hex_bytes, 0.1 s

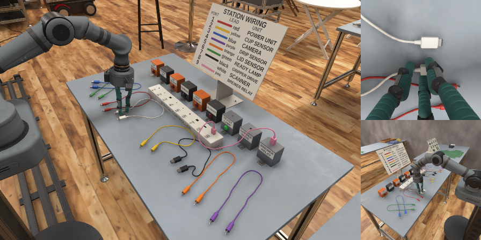R -260 677 932, -11 99 -7, -34 -10 -94, 24. Base. Camera 694, 0 62 78, 100 0 0

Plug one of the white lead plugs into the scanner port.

800800800800800800FFF800800800
